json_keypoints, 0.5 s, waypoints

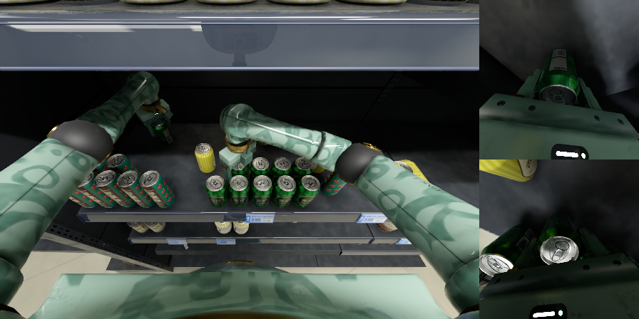R 414 4 79, 1 0 -100, 70 -71 1, 79. L 636 343 78, 14 14 -98, -71 71 0, 65. Base. Head 0 50. Camera 88 0 525, 64 0 -77, 0 -100 0
{"right": {"points": [413.1, 4.7, 198.5, 379.0, 39.8, 78.3, 448.5, -30.8, 78.8]}, "left": {"points": [619.0, 325.7, 195.3, 606.0, 372.9, 77.7, 666.2, 312.7, 77.7]}, "base": [0.0, 0.0, 0.000], "head": [0.001, 0.873]}

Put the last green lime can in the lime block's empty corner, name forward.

{"right": {"points": [413.5, 4.2, 223.7, 379.3, 39.4, 103.5, 448.7, -31.2, 103.9]}, "left": {"points": [615.5, 322.5, 215.4, 606.0, 365.9, 97.8, 659.5, 313.9, 97.9]}, "base": [0.0, -0.2, 0.000], "head": [-0.002, 0.872]}
